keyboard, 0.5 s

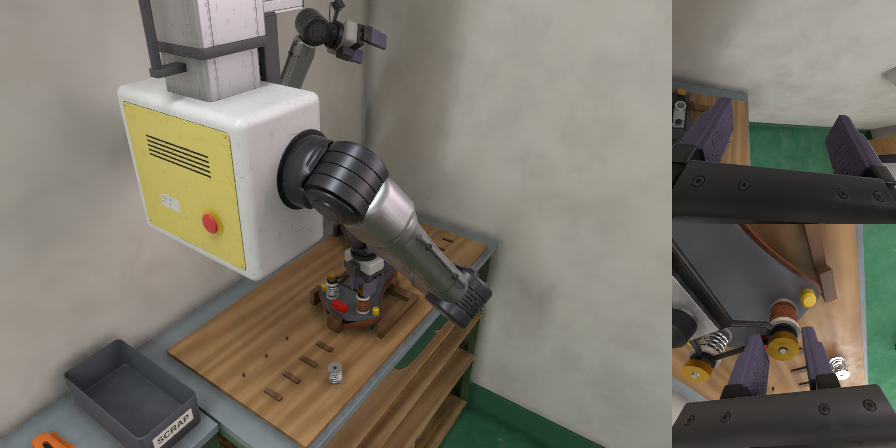R 62 820 1066, -1 100 0, 66 0 -75, 36. L 85 281 1381, 84 39 39, 54 -49 -68, 94. Base. Camera 972, -1 51 86, 100 1 0

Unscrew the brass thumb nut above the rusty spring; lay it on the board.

R> e47
